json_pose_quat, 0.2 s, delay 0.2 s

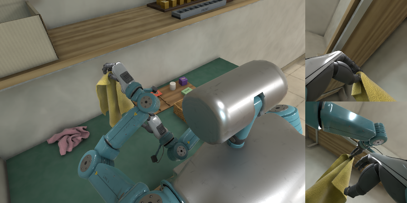R 476 66 230, 97 22 -5, 5 -1 100, 70, tips 15 4 124, 21 89 125, 4 89 125. L 585 116 409, 91 27 -32, -31 -10 -95, 0, tips 14 -36 125, 26 -49 125, 4 -50 126. Base. Camera -37 298 794, 64 -38 -66, -55 -83 -6
{"right": {"position": [0.476, 0.066, 0.230], "rotation": [0.423, 0.457, 0.562, 0.545], "gripper": 0.070, "thumb": [0.015, 0.004, 0.124], "index": [0.021, 0.089, 0.125], "middle": [0.004, 0.089, 0.125]}, "left": {"position": [0.585, 0.116, 0.409], "rotation": [0.466, -0.652, 0.485, -0.351], "gripper": 0.000, "thumb": [0.014, -0.036, 0.125], "index": [0.026, -0.049, 0.125], "middle": [0.004, -0.050, 0.126]}, "base": [0.000, 0.000, 0.000]}

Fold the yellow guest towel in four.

{"right": {"position": [0.470, 0.084, 0.237], "rotation": [0.484, 0.400, 0.495, 0.601]}, "left": {"position": [0.586, 0.116, 0.412], "rotation": [0.469, -0.646, 0.487, -0.354], "thumb": [0.017, -0.060, 0.117], "index": [0.019, -0.035, 0.119], "middle": [0.004, -0.042, 0.122]}}
